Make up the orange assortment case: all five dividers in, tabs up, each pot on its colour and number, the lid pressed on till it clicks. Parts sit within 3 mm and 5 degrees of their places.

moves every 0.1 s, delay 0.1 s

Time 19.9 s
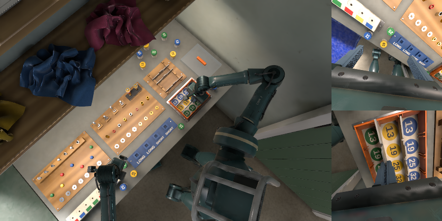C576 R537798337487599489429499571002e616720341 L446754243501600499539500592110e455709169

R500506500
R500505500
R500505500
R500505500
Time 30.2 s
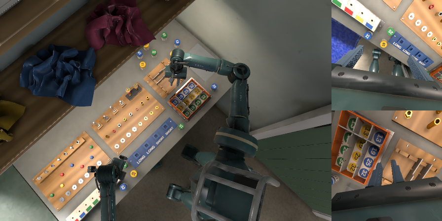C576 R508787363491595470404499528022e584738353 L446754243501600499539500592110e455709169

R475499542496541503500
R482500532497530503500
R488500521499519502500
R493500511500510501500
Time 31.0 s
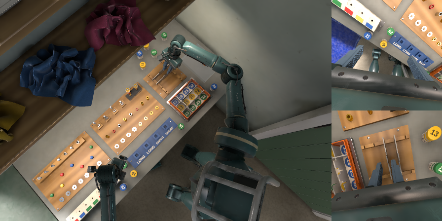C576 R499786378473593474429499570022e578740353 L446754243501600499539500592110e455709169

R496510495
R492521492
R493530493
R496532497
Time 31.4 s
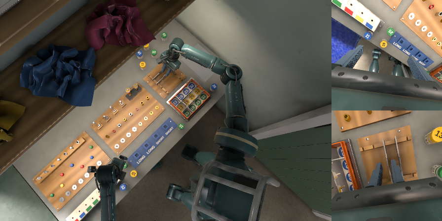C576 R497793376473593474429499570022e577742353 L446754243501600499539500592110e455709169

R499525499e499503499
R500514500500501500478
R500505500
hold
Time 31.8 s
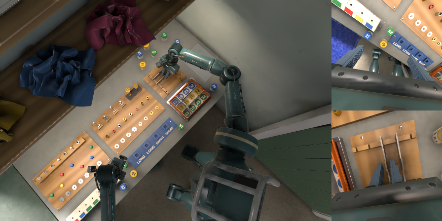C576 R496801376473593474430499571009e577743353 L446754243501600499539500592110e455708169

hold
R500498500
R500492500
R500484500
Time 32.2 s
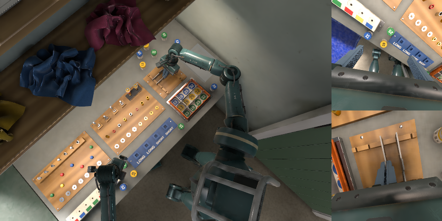C576 R496800375473593474429500571002e577743353 L446754243501600499539500592110e455708169

R501473499501498500500
R504466496500495500500
R514472485500483500500
R526484474500469500500
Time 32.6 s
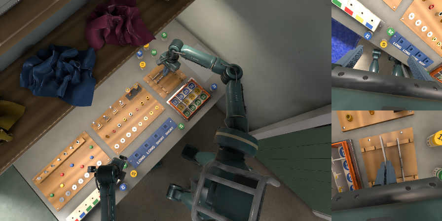C576 R499788373476593472422499563002e579740353 L446754243501600499539500592110e455708169

R533492468500460500500
R535495466500457500500
R536496465499457499500
R537495466499457499500
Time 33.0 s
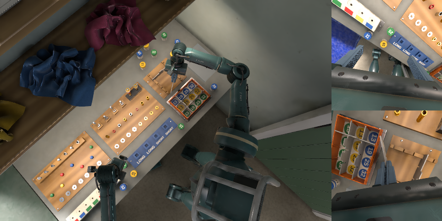C576 R513785359496593464400499508002e586737352 L446754243501600499539500592110e455708169

R537495467500456499500
R536496468500457500500
R535497469499458499500
R532500472499461499500
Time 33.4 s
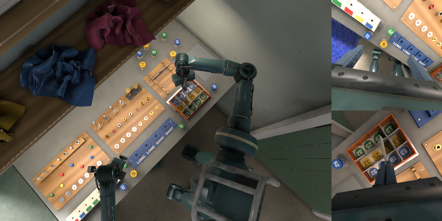C576 R528783346518593469414500448002e593734351 L446754243501600499539500592110e455708169

R521511482500474499500
R509521492500489500500
R502522498499497500500
R500516500
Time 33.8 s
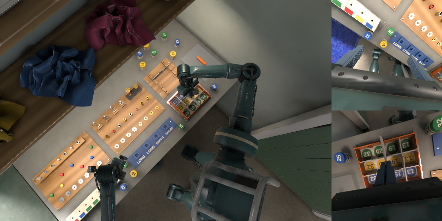C576 R534790341526593474429500429002e595733351 L446754243501600499539500592110e455708169

R500509500
hold
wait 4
R499502500
R499504500
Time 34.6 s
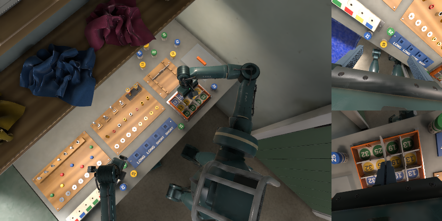C576 R534792341526593474429500429002e595734351 L446754243501600499539500592110e455708169

R500506500
R500506501
R500506500
R500505500
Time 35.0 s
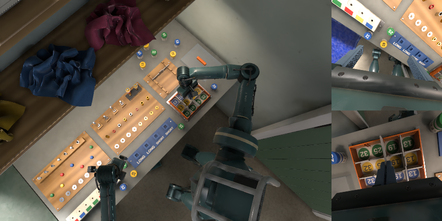C576 R534794341526593474429500429002e595734351 L446754243501600499539500592110e455708169

R500505500
R500506500
R500506500
R500505500
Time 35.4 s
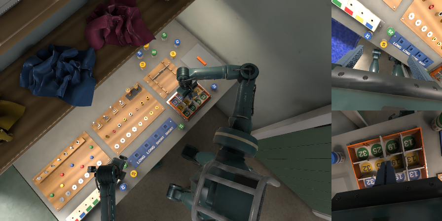C576 R534797341526593474429500429002e594735351 L446754243501600499539500592110e455708169

R500505500
R500506500
R500506500
R500506500
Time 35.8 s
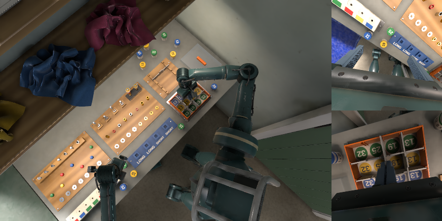C576 R534799341526593474429500429002e594735351 L446754243501600499539500592110e455708169

R500505500
R500505500
R500504500
R500503500
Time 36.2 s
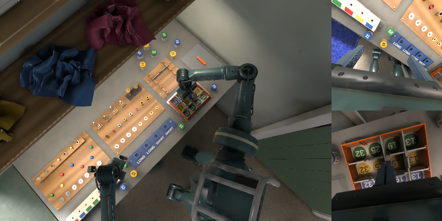C576 R534801341526593474429500429002e594736351 L446754243501600499539500592110e455708169

hold
hold
R500500500500500500500
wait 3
R500500500500500500511
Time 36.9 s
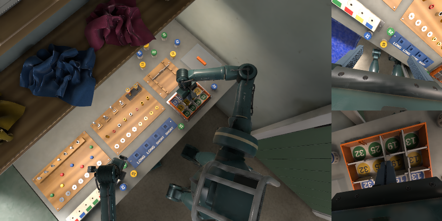C576 R534801341526593473429500429002e594736351 L446754243501600499539500592110e455708169

hold
hold
hold
R500498500
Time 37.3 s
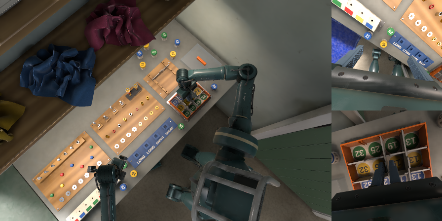C576 R534801341526593473429500429013e594736351 L446754243501600499539500592110e455708169

R500492500501500500500
R500482500
R499470501500501501500
R493467507501508501509
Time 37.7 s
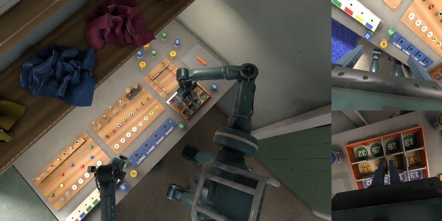C576 R534794341526593474429500429013e595734351 L446754243501600499539500592110e455708169

R479477521503524502500
R466490534504537502500
R459496542504543503500
R458498543505544502500
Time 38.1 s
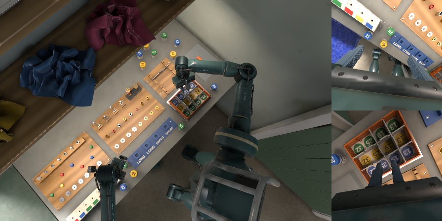C576 R521788354510595470405500469022e590736352 L446754243501600499539500592110e455708169

R458499544506546501500
R459499545507546500500
R460499545507544499500
R464499542506541498500
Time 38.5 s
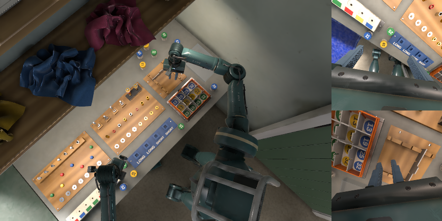C576 R504787372492597478406500533022e577741353 L446754243501600499539500592110e455708169

R470499535505535498500
R477499527504527498500
R485500518503517499500
R491501510502510499500
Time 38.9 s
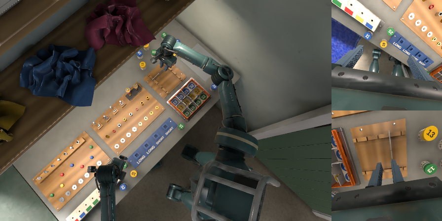C576 R494786384488598487427500568022e565742352 L446754243501600499539500592110e455708169

hold
R499500501
hold
hold
R496510497
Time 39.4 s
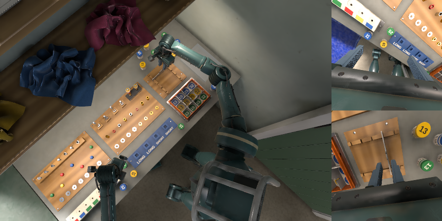C576 R493786385488599488429500571022e564742352 L446754243501600499539500592110e455708169

R492521494500500501500
R493530494
R496531496
R498524498
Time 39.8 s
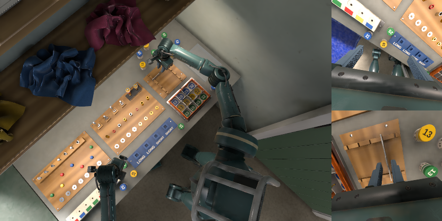C576 R491795383487598488429499571022e563746351 L446754243501600499539500592110e455708169

R499514500500500500478
R500506501
hold
hold
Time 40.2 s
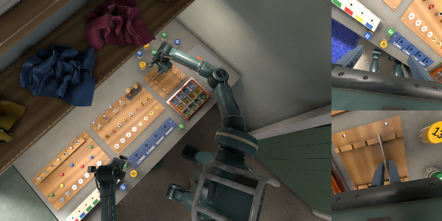C576 R491801383487598488429499571004e563747351 L446754243501600499539500592110e455708169

R500498500
R500492500
R500484500
R501473499500499500500
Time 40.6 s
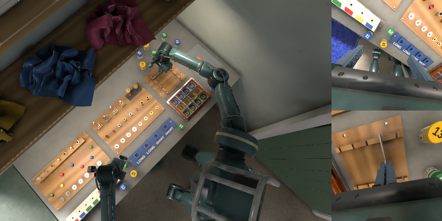C576 R491799383487598488429499570002e563746351 L446754243501600499539500592110e455708169

R505465497500496500500
R520471487500483500500
R536484476500469500500
R546493470500460500500
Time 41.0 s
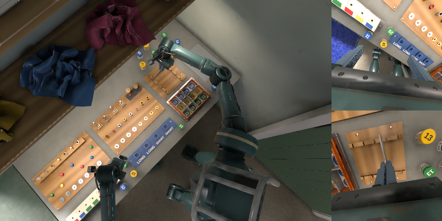C576 R496787379489599487418499558002e572742353 L446754243501600499539500592110e455708169

R548495468500457499500
R550496467500456499500
R550496468499456499500
R550496468499457499500
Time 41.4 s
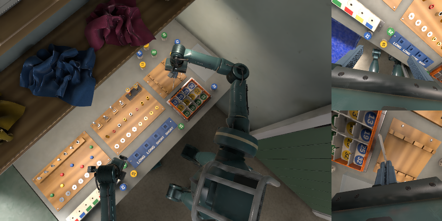C576 R517785366499599484400499500002e591735352 L446754243501600499539500592110e455708169

R550496468499457499500
R548497470499457499500
R544500473499461499500e536477484
R529511481500474500500
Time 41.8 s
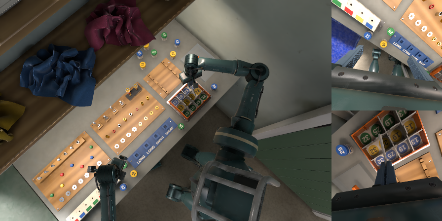C576 R537783353509599487419500442002e608724346 L446754243501600499539500592110e455709169

R512521492500489500500
R503523499
R500517500
R500508500500500500500
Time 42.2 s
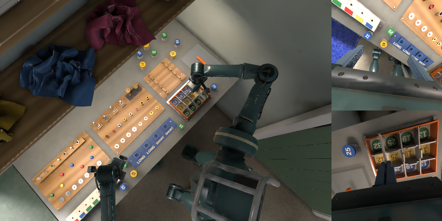C576 R542791350512599488429500429002e609723345 L446754243501600499539500592110e455709169

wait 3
R500500500
hold
R500502500
R500504500
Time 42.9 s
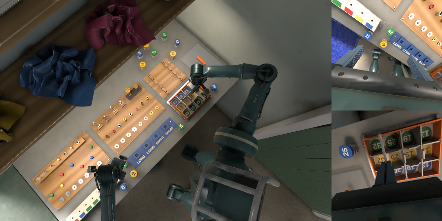C576 R542792350511599488429500429002e609723345 L446754243501600499539500592110e455709169

R500506500
R499506500
R499505500
R500506500
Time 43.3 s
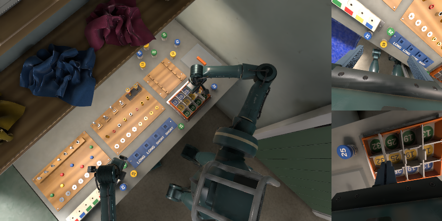C576 R542794350512599488429500429002e609723345 L446754243501600499539500592110e455709169

R500506500
R500506500
R500505500
R500505500
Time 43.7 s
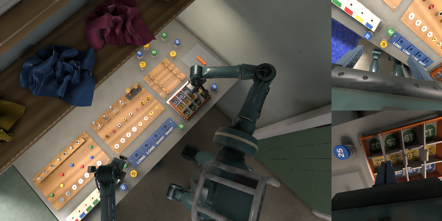C576 R542797350512599488429500429002e608724345 L446754243501600499539500592110e455709169

R500506500
R500506500
R500505500
R500505500
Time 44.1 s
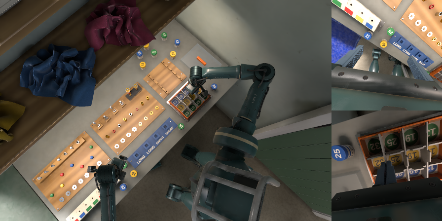C576 R542799350512599488429500429002e608724346 L446754243501600499539500592110e455709169

R500506500
R500506500
R500504500
hold
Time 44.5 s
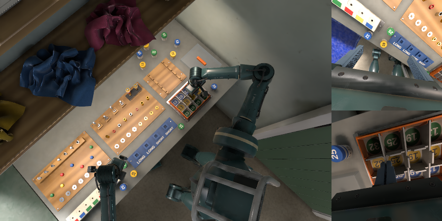C576 R542801350512599488429500429002e607725346 L446754243501600499539500592110e455709169

hold
R500501500500500500511
hold
hold
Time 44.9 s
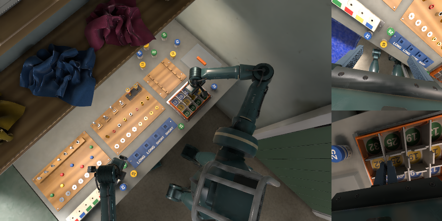C576 R542802350512599488430500429013e607725346 L446754243501600499539500592110e455709169

hold
R500496500
R500489500
R500478501500501500500
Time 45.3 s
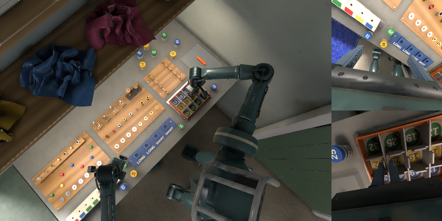C576 R542800350512599488429500429013e608724346 L446754243501600499539500592110e455709169

R500467502499503500500
R496469512498513499539
R491482528496530498500
R486495540494544497500
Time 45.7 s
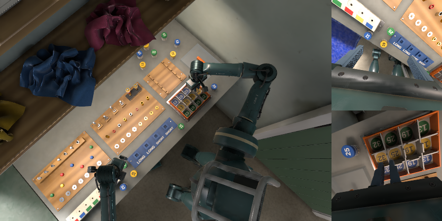C576 R540788356510598483416499446023e607724346 L446754242501600500539500592110e455709169

R484501545493550497500
R483502546493551499500
R483502547493551500500
R482502549493551502500
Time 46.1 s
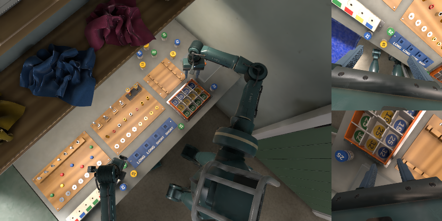C576 R534789375494595470401499517052e599730349 L446754243501600499539500592110e455709169

R481502550494552503500
R481501551495552504500
R481501552496551505500
R481502554497551506500
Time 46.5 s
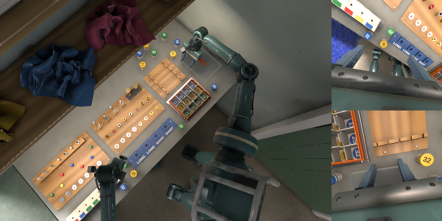C576 R526789396468591475439500579052e592735351 L446754243501600499539500592110e455709169

R482502555498552507500e487504504
R483502554499551507500e489503502
R485501553500549507500e488504502
R488501547501543506500e488505502
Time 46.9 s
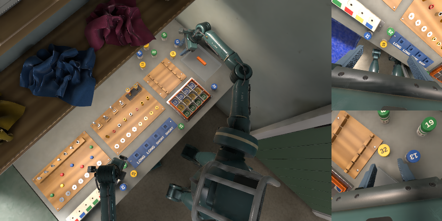C576 R519790418451587503508501600052e586738352 L446754243501600499539500592110e455708169

R490500540502535505500e488503501
R493500529503526503500
R495500519502517502500
R497500511502509501500
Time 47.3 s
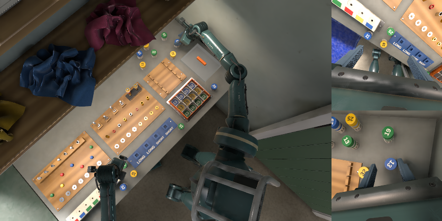C576 R516790431452584525546500589052e582739353 L446754243501600499539500592110e455708169

R499500505501504500500
hold
hold
hold
R500505500500500500492
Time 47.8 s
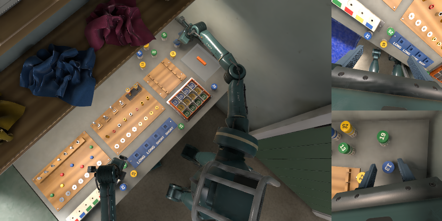C576 R515790432453584527549500587052e581739353 L446754243501600499539500592110e455708169

R500510499
R500516499
R500518500
R500514500
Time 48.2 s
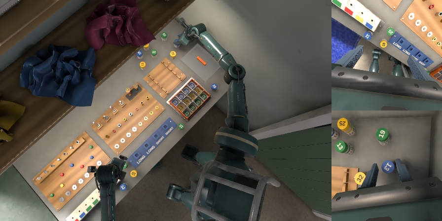C576 R516795432453584527549500587044e581741353 L446754243501600499539500592110e455708169

R499507500501500500486
hold
R500500500
hold
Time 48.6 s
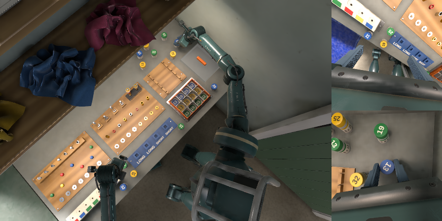C576 R515798432453584528549499587035e581742353 L446754243501600499539500592110e455708169

R500499500500500500493
R500492500500500500504
R500483500
R500469499500499500500
R500462493500496500500
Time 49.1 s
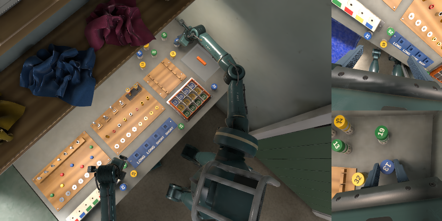C576 R515793432453584528549499587035e582739353 L446754243501600499539500592110e455708169

R498471473500483500500
R495487451500470500500
R494498439500462500500
R495500433499459500500
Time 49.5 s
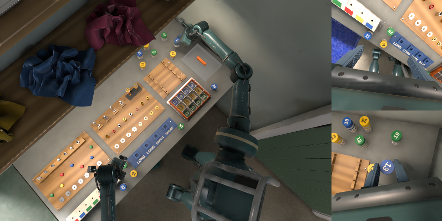C576 R514783418447584513522498598035e592734351 L446754243501600499539500592110e455708169

R495500432499458500500
R496500432499458500500
R497501432499458500500
R498501433500459500500
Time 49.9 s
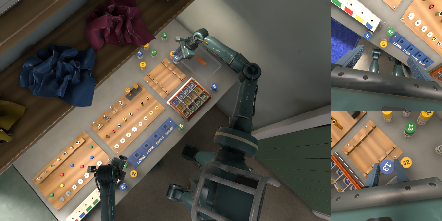C576 R512783390449584481463499593035e597732350 L446754243501600499539500592110e455708169

R499501433500458500500
R500501433499458500500
R500501434499458500500
R500501436499459500500
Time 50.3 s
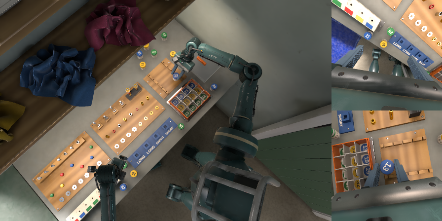C576 R512783362469584456417499556035e595733351 L446754243501600499539500592110e455708169

R500501443499463500500
R501501451500468500500
R501500466500477500500e485505503
R500499479500486500500
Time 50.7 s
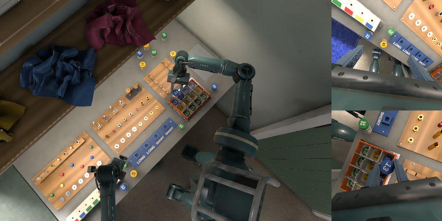C576 R512784339495584446400499508035e589737352 L446754243501600499539500592110e455708169

R500499491499494500500
hold
R500500500
hold
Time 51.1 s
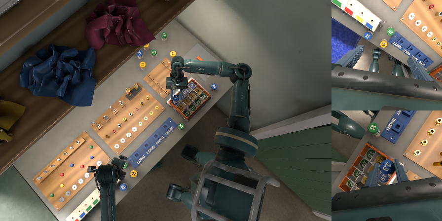C576 R512783336499584446400499500035e587737352 L446754243501600499539500592110e455709169

hold
hold
R500508500
R499517500
R499524500
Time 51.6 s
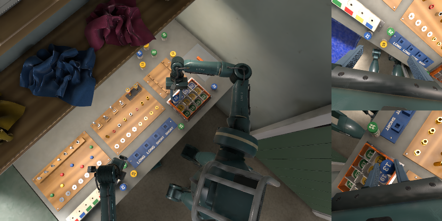C576 R512787336499584446400499500035e587738352 L446754243501600499539500592110e455709169

R499527501501500500500
R500523500
R501515500
R500507500
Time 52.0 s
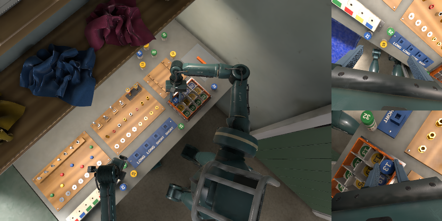C576 R512796336499584446400499500035e586740352 L446754243501600499539500592110e455709169

hold
hold
R500500500500500500510
R500500500500500500509
